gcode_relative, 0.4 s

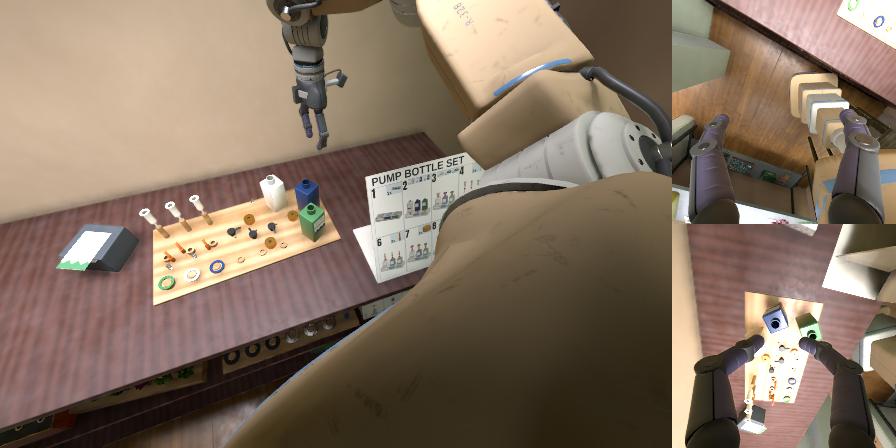R 473 -432 1079, -1 1 -100, -95 32 2, 40, tips 0 -31 145, 0 25 145. L 355 311 1280, 0 0 -100, 0 -100 0, 126, tips 0 75 146, 0 -74 147. Base. Head -48 53. Camera 66 -56 1469, 40 -44 -80, -74 -67 0

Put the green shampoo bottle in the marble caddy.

T1 G91 G1 X3.5 Y-10.9 Z-56.5 A-0.3 B-0.1 C4.0 S53.6
T1 M100 (thumb) 0.0 -4.7 1.0
T1 M100 (index) 0.0 9.5 1.9
T2 G91 G1 X-0.1 Y-0.4 Z0.2
